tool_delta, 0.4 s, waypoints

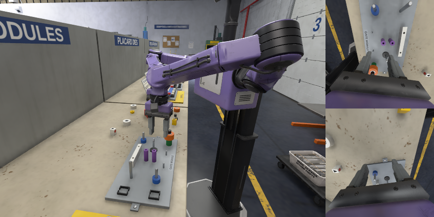R -29 322 805, -1 99 -13, 99 0 -10, 68. L -11 313 573, 0 100 -1, -94 0 33, 48. Base. Camera 1307, 1 35 94, 100 -2 0

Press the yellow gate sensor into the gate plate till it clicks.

R630420485499506493500 L360510518500499500500 B500500500
